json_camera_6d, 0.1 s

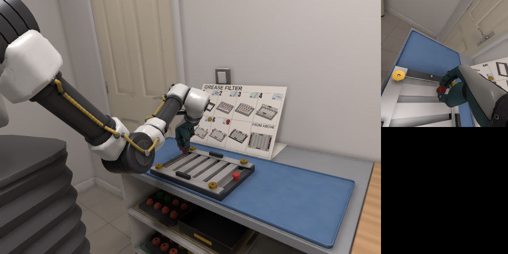R -22 79 934, 8 95 30, -45 -24 86, 15, tips 15 31 124, 24 61 125, 7 61 126, -10 43 56, -22 42 51. Base. Camera 1284, -7 -95 -30
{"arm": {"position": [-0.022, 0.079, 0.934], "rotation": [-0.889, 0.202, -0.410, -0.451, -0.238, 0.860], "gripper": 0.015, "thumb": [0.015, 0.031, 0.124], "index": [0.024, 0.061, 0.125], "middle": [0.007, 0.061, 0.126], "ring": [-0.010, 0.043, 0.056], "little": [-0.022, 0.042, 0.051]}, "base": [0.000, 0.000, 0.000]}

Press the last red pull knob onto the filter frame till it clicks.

{"arm": {"position": [-0.051, 0.080, 0.957], "rotation": [-0.815, 0.233, -0.531, -0.575, -0.206, 0.792], "gripper": 0.000, "thumb": [0.016, 0.044, 0.120], "index": [0.022, 0.055, 0.123], "middle": [0.006, 0.053, 0.123], "ring": [-0.010, 0.043, 0.056], "little": [-0.021, 0.042, 0.051]}, "base": [0.000, 0.000, 0.000]}
